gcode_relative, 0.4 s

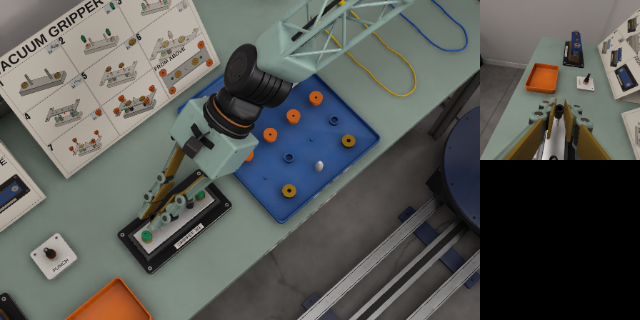R 1006 -419 135, 72 -1 -69, -1 -100 0, 17. Base. Camera 1113 -64 1301, -24 -27 -93, -75 66 0

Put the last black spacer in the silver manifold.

G91 G1 X0.5 Y-0.6 Z-15.8 A0.0 B0.0 C0.0 S0.1
